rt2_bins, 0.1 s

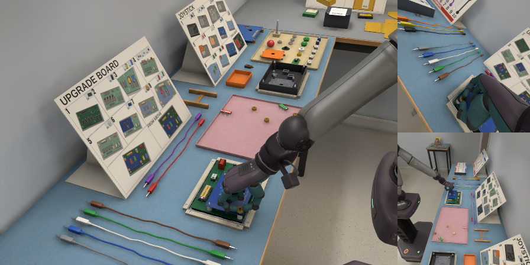R 446 253 31, -1 0 -100, 93 37 -1, 4, tips 18 33 106, 18 59 108, 7 45 63, -10 43 56, -22 41 51. Base. Camera 275 859 693, 33 -75 -57, -92 -39 -3

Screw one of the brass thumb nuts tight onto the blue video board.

0 128 128 128 128 128 107 255 128 128 128 128 128 128 128 128 128 128 128 128 128 128 128 128 128 128
